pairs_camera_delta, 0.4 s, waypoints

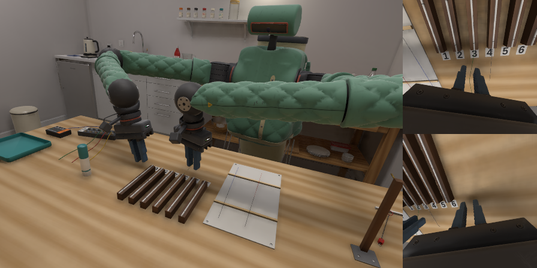R -196 77 689, 16 94 30, -91 2 40, 16. L -25 92 657, 1 88 47, -76 -30 58, 18. Camera 382, 7 -92 -39

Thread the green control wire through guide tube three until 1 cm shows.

L: position x=+8 y=-7 z=+6 rotation rx=+1.0 ry=+1.6 rz=+0.1
